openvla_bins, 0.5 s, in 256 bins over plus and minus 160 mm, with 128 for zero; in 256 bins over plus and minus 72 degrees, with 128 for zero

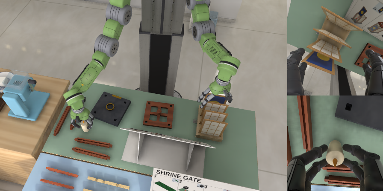R -322 155 1365, 0 59 81, 100 8 -5, 31, tips 18 -23 147, 18 24 146, -18 24 146, -18 -24 146. L 353 25 1251, 0 60 80, -97 18 -14, 126, tips 18 74 147, 18 -74 147, -18 -74 147, -18 74 147. Base. Camera 2031, 0 -59 -80

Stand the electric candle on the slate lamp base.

128 128 128 128 128 128 31 128 134 128 128 124 128 128 124 128 128 131 128 128 128 128 128 128 128 255 128 128 128 128 128 128 128 128 128 128 128 128 128 128 128
